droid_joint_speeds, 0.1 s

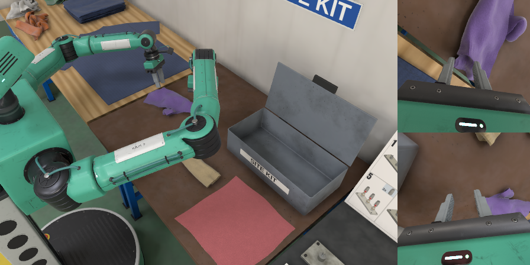R joints 105 26 -100 80 -74 87 3, 671 -117 153, -1 5 -100, -76 65 4, 40. L joints 81 41 -76 83 95 -85 -17, 679 207 61, 0 -31 -95, -84 -51 16, 37. Torso joints 509. Base. Camera 48 -903 1012, 42 56 -71, 78 -62 -2

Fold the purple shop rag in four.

[-0.10, -0.34, -0.12, -0.24, -0.04, -0.17, 0.57, 0.63, 0.24, -0.02, -0.19, 0.21, -0.11, -0.21, 0.11, 0.67, 0.000, 0.000, 0.000, 0.00]
